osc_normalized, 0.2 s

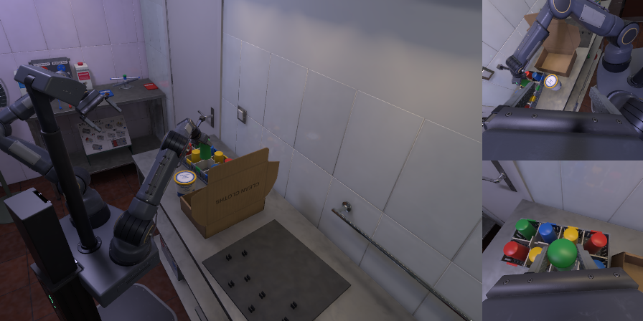R 701 36 1113, 68 6 -73, 10 -100 0, 54. L 257 176 1370, 32 -68 -66, -92 -5 -40, 110. Base. Camera -342 -935 1982, 68 47 -57, 60 -80 6

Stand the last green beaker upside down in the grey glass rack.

[0.000, -0.004, -0.070, 0.000, 0.000, 0.000, 0.08, 0.000, 0.000, 0.000, 0.000, 0.000, 0.000, -1.00, 0.000, 0.000, 0.000]
